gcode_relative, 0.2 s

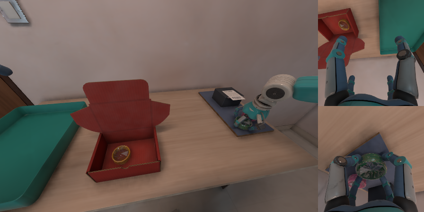R 321 -548 827, 17 -17 -97, 98 -3 17, 64, tips 0 -38 123, 40 0 123, 0 39 123, -39 0 123. L 410 210 1112, 42 -18 -89, -30 90 -32, 126, tips 0 73 123, 73 0 123, 0 -73 123, -73 0 123. Base. Head -23 38. Camera 155 -34 1199, 73 -31 -61, -39 -92 0

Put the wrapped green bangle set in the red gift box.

T1 G91 G1 X-5.6 Y6.7 Z29.9 A-0.2 B-0.4 C0.1 S49.0
